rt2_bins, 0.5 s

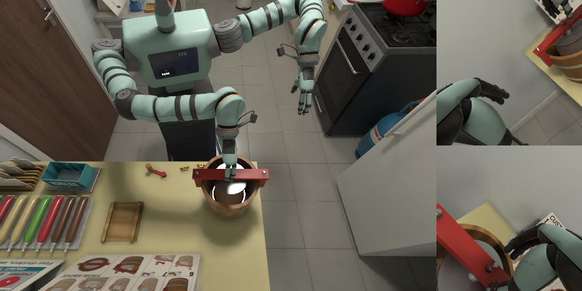R 585 93 1027, 0 -2 -100, 96 -27 0, 45, tips 12 10 105, 18 68 106, 3 68 105. L 438 371 1095, 1 0 -100, -98 17 -1, 81, tips 13 10 103, 18 -89 104, 3 -90 105. Base. Camera 856 -7 1608, -52 12 -84, 26 97 -2

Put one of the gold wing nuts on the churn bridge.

0 63 68 126 130 127 141 165 128 130 128 128 124 128 128 125 128 128 128 128 128 128 128 0 128 128 128 128 128 128 128 128 128 128 128 128
